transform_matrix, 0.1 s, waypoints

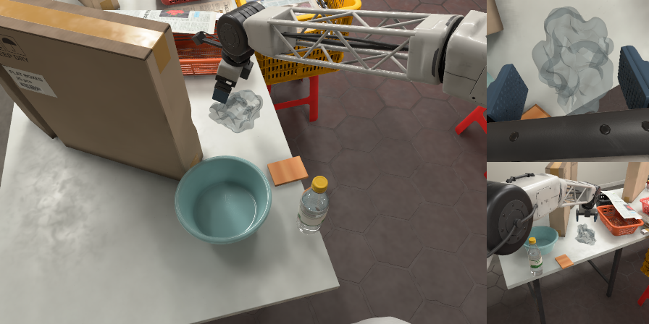R 1230 -188 919, 30 8 -95, 23 -97 -1, 94. Camera 831 368 1597, 30 -45 -84, -87 -49 -4
matrix: 0.926 0.232 0.298 1.230 0.219 -0.973 0.076 -0.188 0.308 -0.006 -0.951 0.919; gripper: 0.094

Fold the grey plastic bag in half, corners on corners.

matrix: 0.943 0.209 0.260 1.229 0.202 -0.978 0.055 -0.188 0.266 0.000 -0.964 0.900
